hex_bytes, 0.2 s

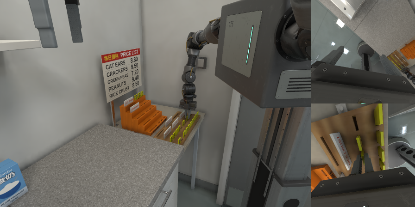R 215 591 1167, 0 100 0, 89 0 -46, 10. L -169 13 360, 0 100 0, -3 0 100, 110. Base. Camera 1435, -1 38 92, 100 2 0

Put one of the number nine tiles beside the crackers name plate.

7FF8077F7800800800FFF800800800800800800000800800800
